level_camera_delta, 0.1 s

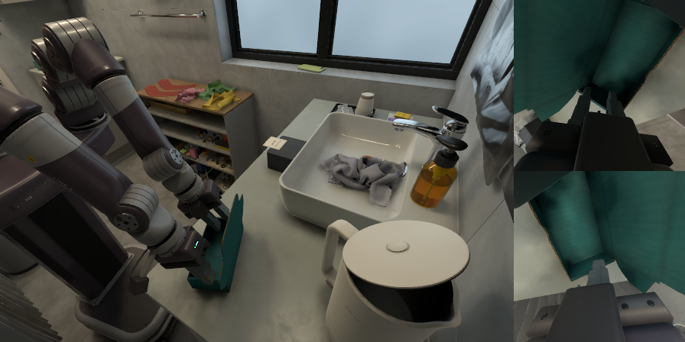R -141 499 251, 39 92 -9, 90 -40 -18, 0. L -126 504 399, 42 91 -1, -91 42 -6, 31. Base. Camera 559, -5 64 76, 100 7 0

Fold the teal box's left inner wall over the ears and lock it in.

R498510501500500501500 L501507504502499500499 B500500500
